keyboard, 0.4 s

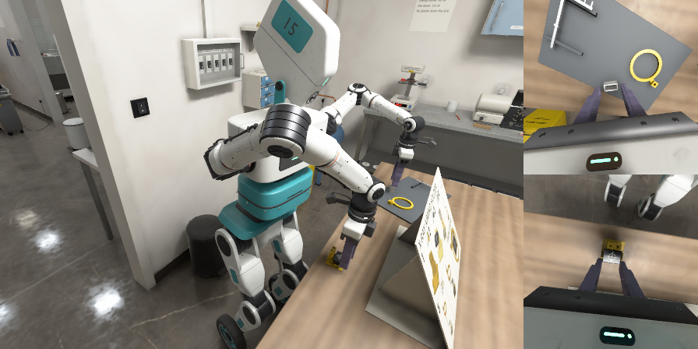R 276 606 548, -1 100 0, 57 1 82, 41. L 603 580 973, 0 100 0, -35 0 -94, 48. Base. Camera 640, 1 50 86, 100 -3 0

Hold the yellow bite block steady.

R> f13 x10
